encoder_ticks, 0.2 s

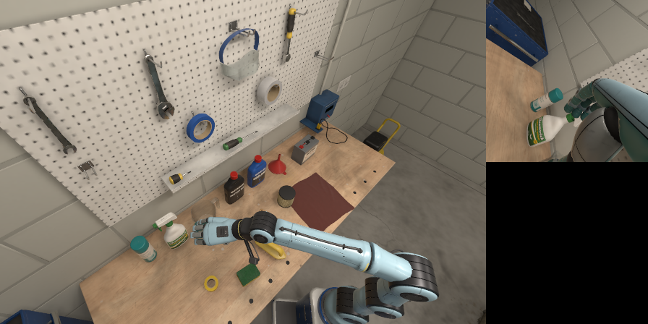R joints -77 -5 4 90 8 36 -36, 379 624 307, 30 30 -90, -23 94 24, 82, tips 18 6 148, 25 106 149, 5 106 149, -15 107 145, -33 109 129. Camera 70 495 1140, 64 3 -77, 6 -100 1
1175,1996,2096,3073,2140,2458,1642,82,18,6,148,25,106,149,5,106,149,-15,107,145,-33,109,129

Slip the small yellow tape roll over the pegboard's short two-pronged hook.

1154,2006,2110,3089,2173,2475,1734,83,18,6,148,25,105,149,5,106,149,-15,107,145,-33,109,129
